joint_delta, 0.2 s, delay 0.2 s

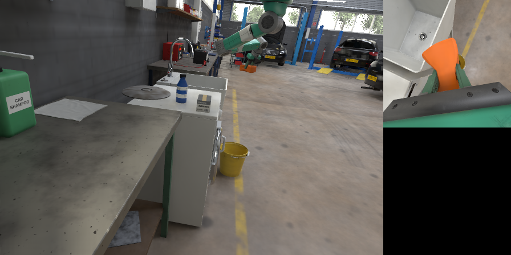R joints 12 61 96 123 -35 -101 92, 164 -437 1049, 35 -29 -89, -65 -76 0, 37. Torso joints 301. Base. Camera -198 1584 1298, 34 -86 -38, -91 -40 9

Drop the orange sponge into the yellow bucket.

R500500500500500500500499 B527402483
